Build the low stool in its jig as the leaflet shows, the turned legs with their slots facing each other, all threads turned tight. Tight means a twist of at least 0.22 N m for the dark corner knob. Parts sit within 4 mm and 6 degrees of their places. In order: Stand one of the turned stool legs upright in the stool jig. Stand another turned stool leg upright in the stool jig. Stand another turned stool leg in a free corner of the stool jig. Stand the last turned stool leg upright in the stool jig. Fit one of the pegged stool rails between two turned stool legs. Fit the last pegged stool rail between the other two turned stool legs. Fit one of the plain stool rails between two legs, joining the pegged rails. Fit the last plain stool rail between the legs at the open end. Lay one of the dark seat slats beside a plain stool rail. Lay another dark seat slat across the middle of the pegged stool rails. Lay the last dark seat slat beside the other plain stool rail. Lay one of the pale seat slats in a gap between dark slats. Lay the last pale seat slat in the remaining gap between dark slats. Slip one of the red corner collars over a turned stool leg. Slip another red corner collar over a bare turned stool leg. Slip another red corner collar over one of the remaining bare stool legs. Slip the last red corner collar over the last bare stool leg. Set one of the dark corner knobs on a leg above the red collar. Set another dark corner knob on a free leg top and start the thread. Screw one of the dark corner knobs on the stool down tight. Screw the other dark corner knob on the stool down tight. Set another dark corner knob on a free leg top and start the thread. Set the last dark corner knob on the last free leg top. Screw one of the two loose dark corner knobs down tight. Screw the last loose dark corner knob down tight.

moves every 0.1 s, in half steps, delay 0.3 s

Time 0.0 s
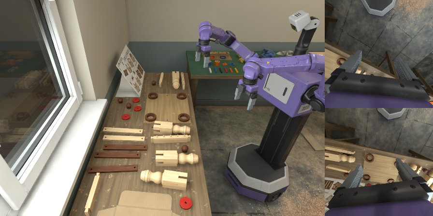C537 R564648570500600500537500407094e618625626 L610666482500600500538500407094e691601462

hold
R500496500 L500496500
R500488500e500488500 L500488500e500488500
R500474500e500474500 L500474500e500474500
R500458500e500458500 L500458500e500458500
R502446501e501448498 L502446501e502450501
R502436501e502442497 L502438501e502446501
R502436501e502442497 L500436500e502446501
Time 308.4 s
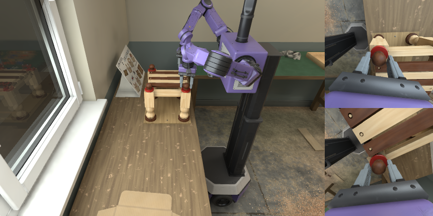C537 R537661584500600500402500520048e575577653 L536661519500600500401500513048e555587440

R500500500500352500500e502502501 L500500500500358500500e527444528
R500498500500352500500 L500498500500356500500
R500498500500356500500 L500498500500358500500e532446536
R500500500500392500500 L500498500500394500500
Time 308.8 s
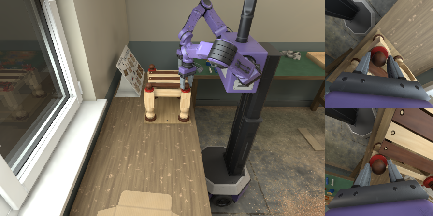C537 R537661584500600500421500438048e574579654 L536662519500600500424500435048e559578444

R500500500500438500482 L500500500500440500482
hold
hold
hold
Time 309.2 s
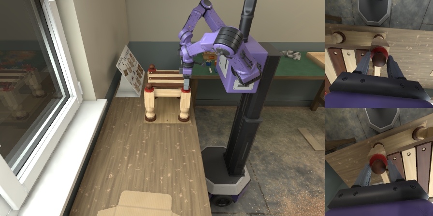C537 R537661584500600500490500400048e574579654 L536661519500600500494500400048e564568450

R500500500500502500500 L500500500500504500500
R500500500500538500490 L500500500500538500490
R500500500500586500500 L500500500500584500500e477536472
R501500498500624500500 L500500500500620500500
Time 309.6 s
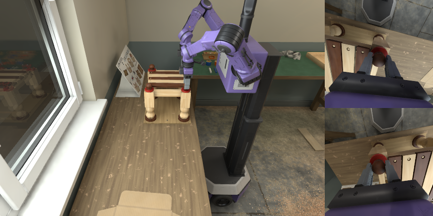C537 R537661584500600500501500400037e574579654 L536661519500600500504500400037e565567451

R501500498500640500500 L498500499501636498500
R501500498500646500500 L500500500501642498500e468560464
R500500500500648500500 L500500500500642500500
R500500500500648500500e504490493 L500500500502644501500e473560472
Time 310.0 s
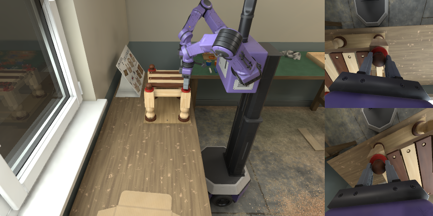C537 R537661584500600500463500407037e574579654 L536661519500600500466500406036e562572447

R500500500500648500500 L499500502502644501500
R501500498500648500500 L499500502500644500500e476558478
R501500498500648500500 L501500503500642500500
R501500498500648500500 L501500503500642500500
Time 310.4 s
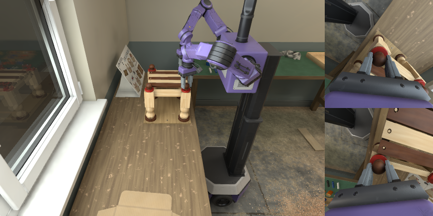C537 R537661584500600500406500467037e575578653 L536661519500600500408500461036e557581442

R500500500500648500500 L501500503501644498500e483552482
R500500500500648500500 L502500501501644498500
R501500498500648500500 L502500501501644498500
R501500498500648500500e503486490 L502500501500644500500e486550492
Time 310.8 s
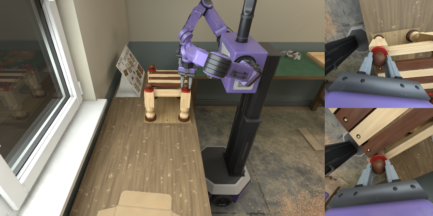C537 R537661584500600500413500550037e575577653 L536661519500600499410500543036e554590439

R501500498500648500500 L502500501500644500500
R500500500500648500500 L502500501500644500500
R500500500500648500500 L500500500501642498500e489550495
R500500500500648500500 L500500500501642498500
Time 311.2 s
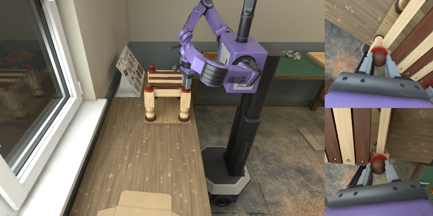C537 R537661584500600500482500598037e576575652 L536661519500600500472500596036e551598437

R500500500500648500500 L500500500500644500500
R500500500500648500500 L500500500500644500500e491550499
R500500500500648500500e507482485 L500500500500644500500
R500500500500648500500 L500500500500642500500
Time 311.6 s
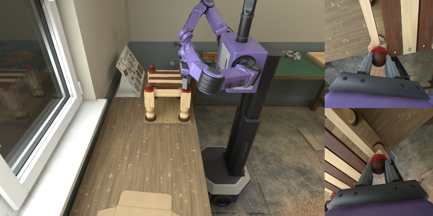C537 R537661584500600500563500578037e576573650 L536662519500600500552500585036e549606437

R500500500500644500500 L500500500500640500500
R500500500500608500500 L500500500500606500500e495536504
R500500500500562500500 L500500500500562500500
hold
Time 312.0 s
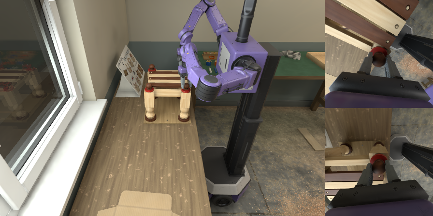C537 R537661584500600500600500502037e577571648 L536662519500600500598500518036e548615437

hold
hold
hold
R500500500501500498511 L500500500500500500512
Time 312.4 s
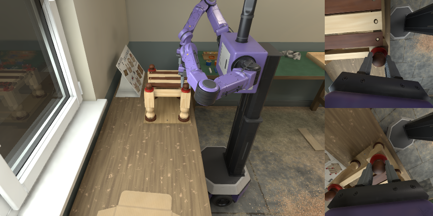C537 R537662584500600500590500456037e578569647 L536662519500600500596500471036e547619437

hold
hold
hold
hold
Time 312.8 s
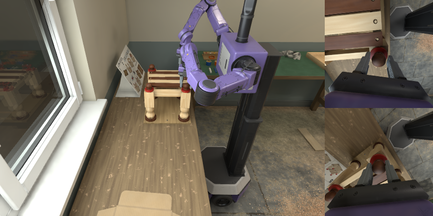C537 R537662584500600500590500456037e578569647 L536662519500600500596500471048e547619437

hold
R500500500500482500500 L500500500500482500500
R500500500500438500500 L500500500500438500500
R500500500499394502500 L500500500500396500500e505464496
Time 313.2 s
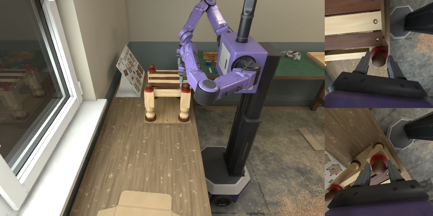C537 R537662584500600500590500456048e578569647 L536662519500600500596500471048e547619437

R500500500499366502500 L500500500500370500500
R500500500500356500500 L500500500500360500500e508458495
R500500500500354500500 L500498500500358500500
R500500500500354500500e495510509 L500498500502356501500
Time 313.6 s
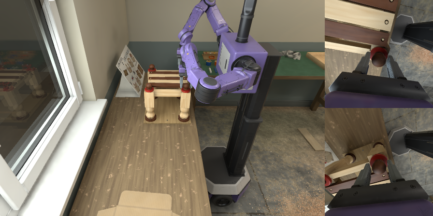C537 R537662584500600500600500493048e578570648 L536662519500600500600500509048e547616437

R500498500500352500500 L501498498500356500500e510456499
R502500501500352500500 L503500499500356500500
R502500501500352500500 L502500501500358500500
R500500500500352500500 L500500500500358500500e511454505
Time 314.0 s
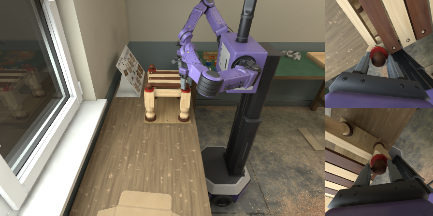C537 R537662584500600500571500570048e576573650 L536662519500600500561500579048e549608436

R500500500500352500500 L500500500500358500500
R500500500498352499500 L500500500500356500500e512456507
R501500498498352499500 L500500500500356500500
R500498500498352499500 L500498500500356500500e514454511
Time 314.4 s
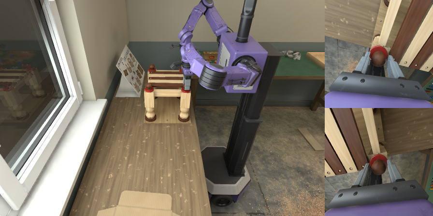C537 R537662584500600500492500600048e576575651 L536662519500600500482500598048e551600437

R500498500499352502500 L500498500500356500500
R500500500499352502500 L500498500500358500500e517452515
R500500500500352500500 L500500500500358500500
R500500500500352500500 L500500500500356500500e521450520
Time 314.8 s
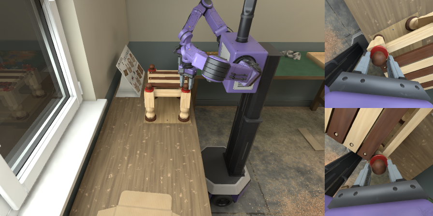C537 R537661584501600500419500559048e575576652 L536662519500600500414500552048e553592438

R500500500500352500500 L500500500500356500500
R500500500500352500500 L500498500500356500500e525448524
R500500500500352500500 L500498500500358500500
R500500500500352500500 L500500500501358498500e528446531
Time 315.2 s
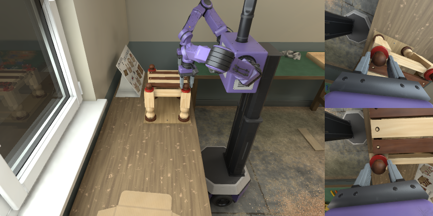C537 R537661584500600500403500476048e574578653 L536662519500600500404500471048e556584441

R500500500500352500500 L501500498500356500500
R500500500500370500500 L501500498500374500500e530450535
R500500500500416500500 L500498500500416500500
R500500500500460500482 L500498500500460500481
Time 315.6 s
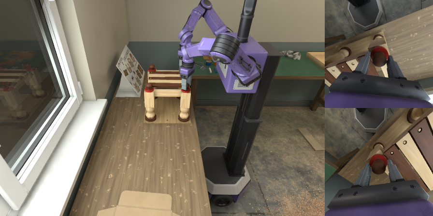C537 R537662584500600500455500411048e574579654 L536662519500600500458500409048e560574446

hold
hold
hold
R500500500498518499500 L500500500500518500500
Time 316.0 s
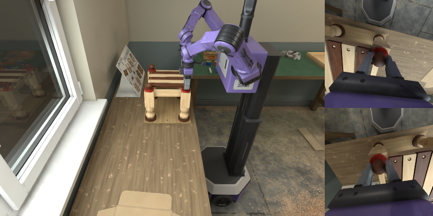C537 R537662584500600500501500400037e574580654 L536662519500600500504500400037e564568451

R500500500500562500500e502494497 L500500500500562500500
R501500498500606500490 L500500500500604500490
R501500498500634500500 L500502500500630500500e466556463
R501500498500644500500 L500502500500640500500
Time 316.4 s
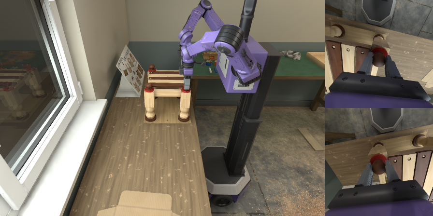C537 R537662584500600500496500400037e574580654 L536662519500600500499500400037e564568450

R501500498500646500500 L500500500500642500500e469562467
R500500500500648500500 L499500502500644500500
R501500498500648500500e503492495 L499500502500644500500e472558476
R501500498500648500500 L499500502500644500500
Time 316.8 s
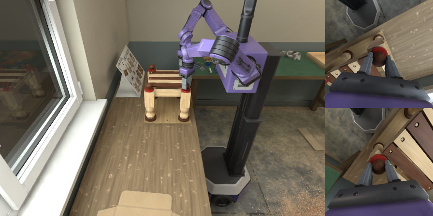C537 R537662584500600500428500430037e574579654 L536662519500600500432500427037e560576445

R501500498500648500500 L499500502500644500500e476556481
R499500497500648500500 L501500503501644498500
R499500497500648500500 L501500503501644498500
R501500498500648500500 L502500501503644499500e484554488
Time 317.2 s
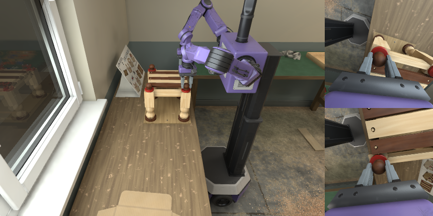C537 R537662584500600500400500509037e575578653 L536662519500600499400500502037e556585441

R501500498500648500500 L502500501503644499500
R500500500500648500500e505488491 L502500501501644498500e486554489
R500500500500648500500 L502500501501644498500
R500500500500648500500 L502500501501644498500
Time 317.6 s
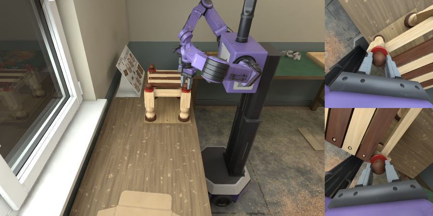C537 R537662584500600500442500582037e575577652 L536662519500600499434500575037e552593438

R500500500500648500500 L502500501500644500500e488548497
R500500500500648500500 L502500501500644500500
R500500500500648500500 L500500500500644500500e489552498
R501500498500648500500 L500500500501644498500
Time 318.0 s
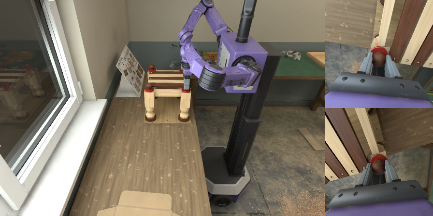C537 R537662584500600500524500597037e576575651 L536662519500600500513500599037e550601437

R500500500500648500500 L500500500501642498500
R500500500500648500500e507482485 L500500500500642500500e493550500
R500500500500648500500 L500500500500644500500
R500500500500630500500 L500500500500626500500
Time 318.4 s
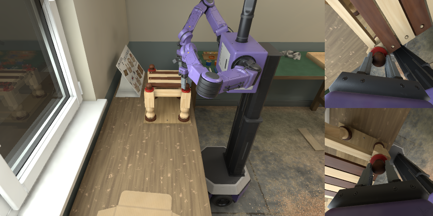C537 R537662584500600500590500544037e576573650 L536662519500600500583500556037e548610437

R500500500500586500500 L500500500500584500500
hold
hold
hold
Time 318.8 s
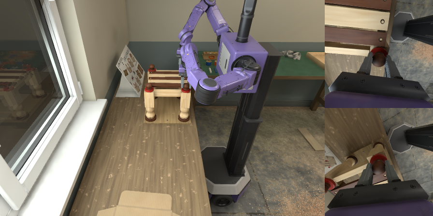C537 R537662584500600500594500466037e578570648 L536662519500600500598500482037e547617437

hold
R500500500501500498511 L500500500500500500511
hold
hold
R500500500500500500500
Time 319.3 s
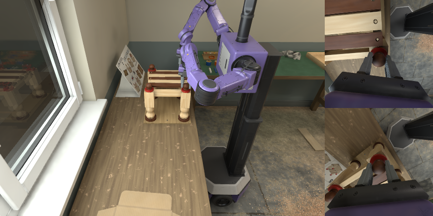C537 R537662584500600500590500456037e578569647 L536662519500600500596500471037e547619437

R500500500500498500500 L500500500500496500500
R500500500500462500500e500500500 L500500500500462500500e502494497
R500500500500414500500 L500500500500418500500
R500498500500376500500 L500500500500380500500
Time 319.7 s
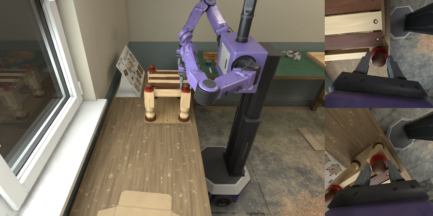C537 R537662584501600500590500456048e578569647 L536662519500600500596500471048e547619437

R500498500499360502500 L500500500500364500500e507454497
R500500500499354502500 L500500500500358500500
R502500501500352500500 L500500500500356500500e508456498
R502500501500352500500 L500498500500356500500
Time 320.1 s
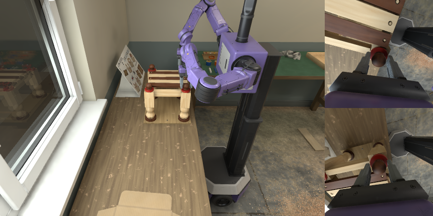C537 R537662584501600500600499503048e577570648 L536662519500600500598500519048e547615437

R500500500500352500500 L501498498500356500500e510458499
R500500500500352500500 L501498498500358500500
R500500500500352500500 L500500500500358500500
R501498498500352500500 L500500500500356500500e511456505
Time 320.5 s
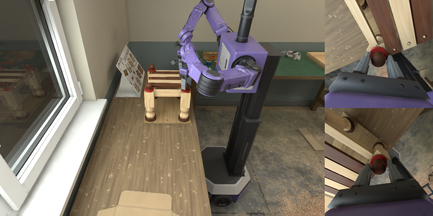C537 R537662584500600500563500578048e576573650 L536662519500600500552500586048e549607437

R500500500500352500500 L500500500500356500500
R500500500498352499500 L500500500500356500500
R500500500498352499500 L500500500500358500500e514452511
R500500500498352499500 L500498500500356500500
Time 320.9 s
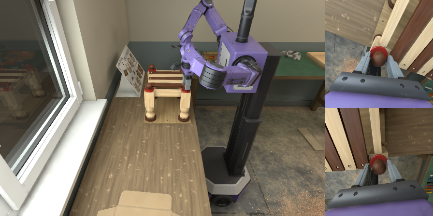C537 R537662584500600500481500598048e575575651 L536662519500600500471500596048e551600437

R500500500499352502500 L500498500500356500500e515456514
R500500500499352502500 L500498500498356499500
R500500500500352500500 L501500498498358499500e517452518
R500500500500352500500 L500500500500358500500
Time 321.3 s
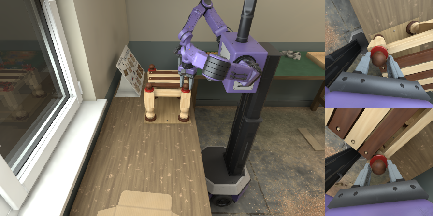C537 R537662584501600500413501549048e575577653 L536662519500600500409500542048e553592438

R500500500500352500500 L500500500500358500500e524448522
R500500500500352500500 L500500500500356500500
R502500501500352500500e500500500 L500498500500356500500e527446528
R500500500500352500500 L500498500500356500500
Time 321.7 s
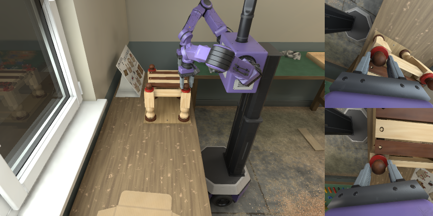C537 R537662584500600500406500466048e574578653 L536662519500600500408500461048e556583441

R500500500500356500500 L500500500500360500500e532446536
R500500500500390500500 L501500498500394500500
R500500500500438500482 L500500500500440500482
hold
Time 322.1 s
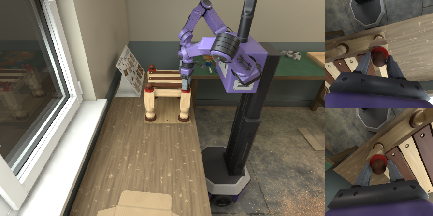C537 R537662584500600500465500406048e574579654 L536662519500600500468500405048e561573446

hold
hold
R501500498500502500500 L500500500500504500500
R500500500500538500500 L500500500500536500500
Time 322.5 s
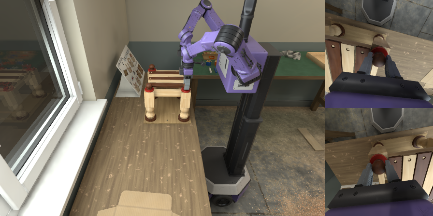C537 R537662584500600500502500400037e574579654 L536662519500600500504500400037e564568451

R500500500500582500490 L500500500500580500490e477534472
R500500500500620500500 L500500500500616500500
R501500498500636500500 L500500500500632500500e467558461
R501500498500640500500 L500500500500636500500
R501500498500642500500 L500500500500636500500
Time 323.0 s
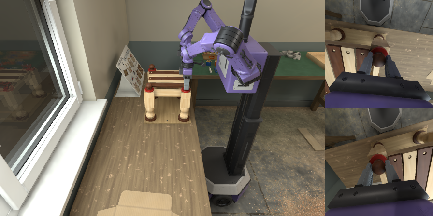C537 R537662584500600500484500401037e574579654 L536662519500600500486500401037e563570449

R501500498498642499500 L500500500500638500500e474556473
R501500498498642499500 L500500500500638500500
R500500500500642500500e503490495 L499500502500638500500
R500500500500642500500 L499500502501638498500
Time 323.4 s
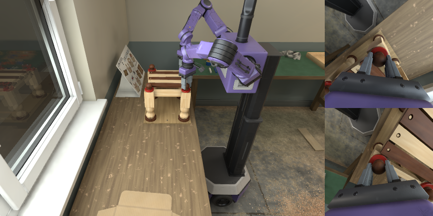C537 R537662584500600500418500443037e574579654 L536662519500600500421500439037e558579443

R501500498500642500500 L500500500501638498500e482554484
R501500498500644500500 L502500501503638499500
R500500500500644500500 L502500501503636499500
R500500500500644500500 L502500501500636500500e485548491
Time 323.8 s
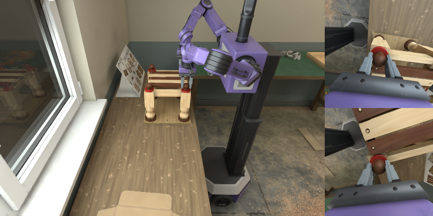C537 R537662584500600500403500522037e575578653 L536662519500600499401500516037e554588440

R500500500500642500500 L502500501500638500500
R500500500500642500500e503486490 L502500501500638500500
R500500500500642500500 L500500500500638500500
R501500498500642500500 L500500500501638498500e489548495
